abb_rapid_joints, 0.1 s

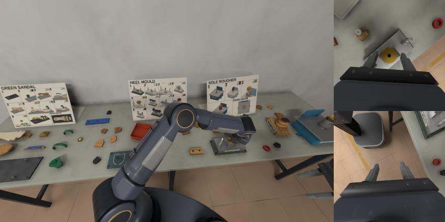R joints 99 44 94 93 135 -92 -96, 332 -455 177, -1 34 -94, 100 3 0, 60. L joints -35 71 22 61 124 -54 52, 530 -230 94, 35 -15 -92, -36 -93 1, 66. Torso joints 515. Base. Camera 50 22 711, 67 22 -71, 30 -95 0
T_ROB_R: MoveAbsJ [99.3,44.4,94.1,92.7,135.4,-91.6,-96.2], vmax, fine, tool0;
T_ROB_R: g_MoveTo 59.8;
T_ROB_L: MoveAbsJ [-34.5,71.1,21.7,61.4,124.4,-53.8,52.0], vmax, fine, tool0;
T_ROB_L: g_MoveTo 65.7;
Set_torso [514.6];
Set_base [0.0,0.0,0.0];

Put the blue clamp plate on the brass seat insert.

T_ROB_L: MoveAbsJ [-34.5,69.8,22.4,61.4,124.9,-55.2,51.2], vmax, fine, tool0;
Set_base [0.0,-0.2,0.0];
